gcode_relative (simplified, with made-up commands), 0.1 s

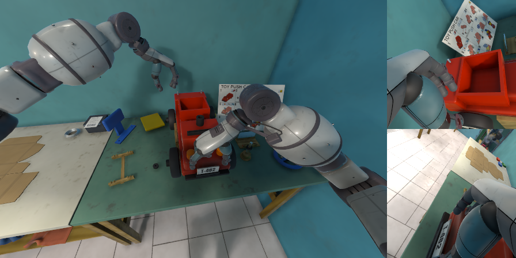R 463 -104 1024, 1 1 -100, 0 100 1, 66, tips 21 -1 153, 21 115 155, 9 55 88. L 832 26 1158, 1 0 -100, -51 86 -1, 46, tips 21 -25 153, 34 -91 154, 8 -92 154. Base. Head -9 41. Camera 214 -12 1413, 74 -11 -66, -15 -99 0

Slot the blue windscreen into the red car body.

T1 G91 G1 X3.4 Y-0.4 Z21.4 A-0.5 B0.0 C0.2 S65.0
T1 M100 (middle) 0.0 -0.6 1.3
T2 G91 G1 X0.0 Y0.0 Z0.0 A0.0 B0.0 C0.0 S45.8
